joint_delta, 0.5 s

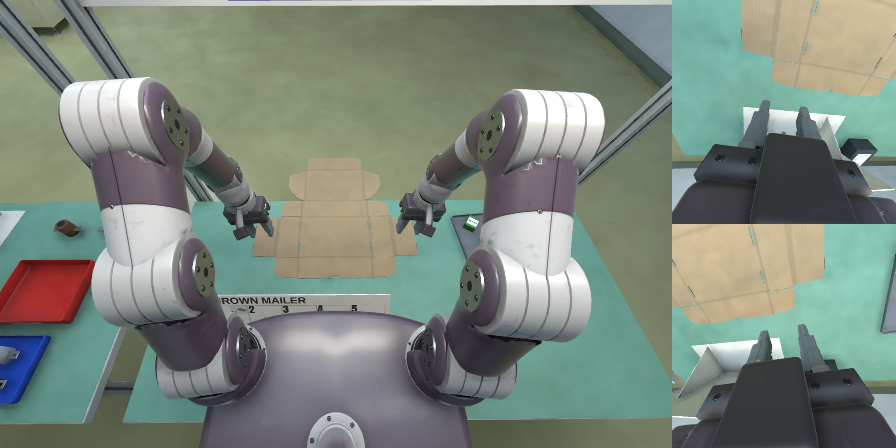R joints 6 16 29 107 14 29 -19, 399 -198 237, 0 12 -99, 1 -99 -12, 40. L joints 7 22 17 116 16 27 -21, 389 203 236, -1 -13 -99, 1 -99 13, 40. Torso joints 879. Base. Head 0 58. Camera 12 0 880, 53 0 -85, 0 -100 0

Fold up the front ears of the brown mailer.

R495595578442587386405500 L504592587441613385375500 B500500500 E500499
